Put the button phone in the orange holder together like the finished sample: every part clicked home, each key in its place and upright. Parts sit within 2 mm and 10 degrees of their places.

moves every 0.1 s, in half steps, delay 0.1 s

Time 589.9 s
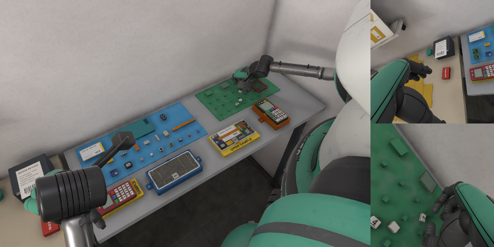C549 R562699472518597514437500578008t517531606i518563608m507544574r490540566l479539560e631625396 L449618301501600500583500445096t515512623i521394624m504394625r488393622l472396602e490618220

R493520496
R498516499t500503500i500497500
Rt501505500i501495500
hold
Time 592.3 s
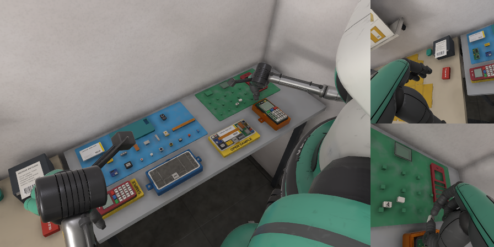C549 R574692447521598496518500598003t518533607i518558608m507545563r490543556l478542551e632637378 L449618301501600500583500445096t515512623i521394624m504394625r488393622l472396602e490618220

R547500419497590497500
R546502421497588497500
R542504428497580497500e467526455
R534506440498568499500e457528443
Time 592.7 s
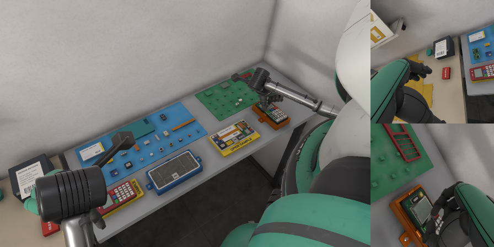C549 R584692430515598484573501569003t518533607i518558608m507545563r490543556l478542551e625644367 L449618301501600500583500445096t515512623i521394624m504394625r488393622l472396602e490618220

R527510454498552499500e437532426
R519514463497538497500e435528432
R509510478498520496500e458514460
R502506491500506497500
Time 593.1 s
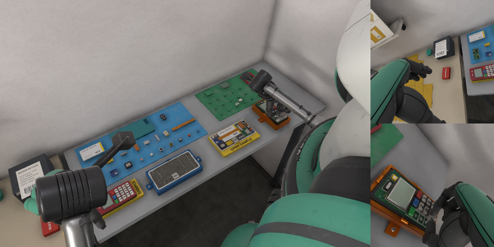C549 R588694422510597480589500545003t518533607i518558608m507545563r490543556l478542551e614650354 L449618301501600500583500445096t515512623i521394624m504394625r488393622l472396602e490618220

R500502500
hold
hold
R497502500500498500500
